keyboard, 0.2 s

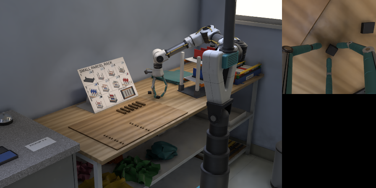R 113 920 2390, 0 100 0, 56 0 83, 45, tips 0 -29 199, 25 15 199, -25 15 200. Base. Camera 945, 0 36 93, 100 0 0

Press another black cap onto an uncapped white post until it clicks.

> f4 x1
